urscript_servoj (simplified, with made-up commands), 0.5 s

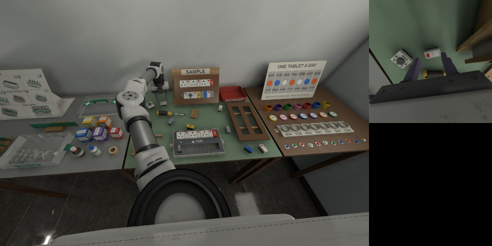R joints -31 91 105 46 80 80 -21, 919 103 64, 0 1 -100, 12 -99 -1, 52. Torso joints 666. Base. Head -4 53. Camera 244 -6 649, 61 -5 -79, -8 -100 0
servoj([-0.5401, 1.5861, 1.8249, 0.8093, 1.3889, 1.4044, -0.3728])
rq_move(135)
set_torso([0.666])
set_base([0.000, 0.000, 0.0000])
set_head([-0.0762, 0.9168])

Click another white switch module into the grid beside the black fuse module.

servoj([-0.5393, 1.5886, 1.8255, 0.8276, 1.3894, 1.4024, -0.4001])
set_base([0.000, 0.000, -0.0002])
set_head([-0.0786, 0.9168])
